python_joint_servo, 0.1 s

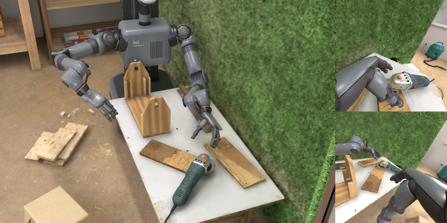R joints 48 78 -27 90 115 -70 -9, 611 -303 549, -12 36 -93, 82 57 11, 96, tips 17 -13 122, 29 102 125, 6 107 125, -18 107 121. L joints 44 15 -20 73 5 -55 94, 807 116 448, 51 -58 -63, -73 -68 3, 85, tips 17 2 124, 28 -98 125, 6 -100 125, -17 -99 121. Torso joints 90. Base. Camera 2218 -427 1711, -78 20 -59, 24 97 1
right.servo_j([0.844, 1.361, -0.476, 1.567, 2.015, -1.221, -0.155])
right.gripper.move(0.096)
right.move_thumb(0.017, -0.013, 0.122)
right.move_index(0.029, 0.102, 0.125)
right.move_middle(0.006, 0.107, 0.125)
right.move_ring(-0.018, 0.107, 0.121)
left.servo_j([0.774, 0.265, -0.353, 1.279, 0.081, -0.962, 1.647])
left.gripper.move(0.085)
left.move_thumb(0.017, 0.002, 0.124)
left.move_index(0.028, -0.098, 0.125)
left.move_middle(0.006, -0.100, 0.125)
left.move_ring(-0.017, -0.099, 0.121)
torso.move(0.090)
base.move(0.000, 0.000, 0.000)

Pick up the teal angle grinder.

right.move_index(0.030, 0.106, 0.123)
left.servo_j([0.808, 0.237, -0.341, 1.073, 0.013, -0.749, 1.715])
left.gripper.move(0.088)
left.move_thumb(0.017, 0.006, 0.124)
left.move_index(0.028, -0.099, 0.124)
left.move_middle(0.006, -0.098, 0.125)
